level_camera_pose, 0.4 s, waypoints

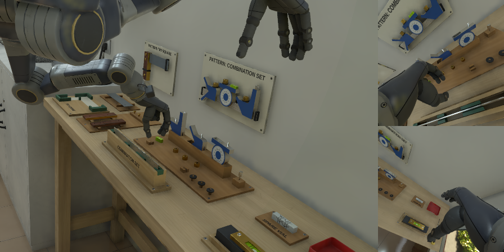R 151 92 679, 0 100 0, 83 0 56, 96, tips 15 -12 123, 21 106 124, 4 106 125, -13 107 122, -28 104 102. L -52 434 1091, 4 100 3, -78 5 -63, 31, tips 15 -24 124, 24 -69 126, 6 -69 125, -10 -39 64, -21 -39 58. Base. Camera 534, 4 34 94, 99 -12 0
R538523420500600500583500556096t500500500i500500500m500500500r500500500l500500500 L487609523504600503422505437031t500500500i500500500m500500500r500500500l500500500 B500500500

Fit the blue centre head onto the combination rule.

L522607541500600500417500444031m501500500r500499502l501500501
